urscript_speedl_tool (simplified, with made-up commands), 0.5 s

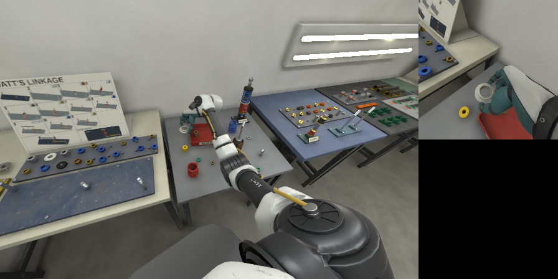R -108 527 562, -31 90 -30, -68 1 74, 34, tips 15 13 124, 14 78 126, 7 45 63, -10 43 55, -22 42 51. Base. Head -32 43. Camera 636, 3 74 68, 100 -5 0

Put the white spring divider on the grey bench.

speedl(in_tool([-0.005, 0.123, 0.152, -0.09, -0.01, 0.18]), a=5)
rq_move(207)
set_thumb([0.000, 0.000, 0.000])
set_index([0.000, 0.000, 0.000])
set_middle([0.000, 0.000, 0.000])
set_ring([0.000, 0.000, 0.000])
set_little([0.000, 0.000, 0.000])
set_base([0.000, 0.000, 0.000])
set_head([0.00, 0.00])
